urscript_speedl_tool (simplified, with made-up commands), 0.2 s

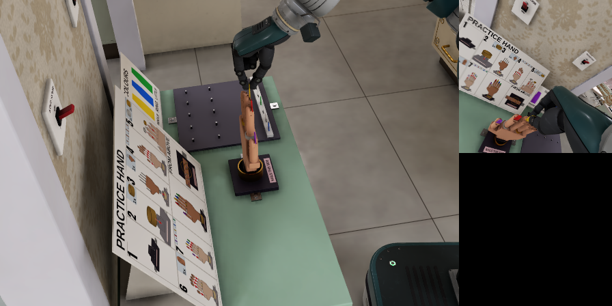R 2 638 862, -11 99 -1, -99 -11 1, 0, tips 15 42 124, 17 54 126, 7 45 63, -10 42 56, -22 41 51. Base. Camera 905, -4 69 72, 100 6 0

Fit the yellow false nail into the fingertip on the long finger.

speedl(in_tool([-0.001, -0.006, 0.010, -0.06, -0.04, -0.14]), a=5)
rq_move(255)
set_thumb([0.000, 0.000, 0.000])
set_index([0.000, 0.000, 0.000])
set_middle([0.000, 0.000, 0.000])
set_ring([0.000, 0.000, 0.000])
set_little([0.000, 0.000, 0.000])
set_base([0.000, 0.000, 0.00])
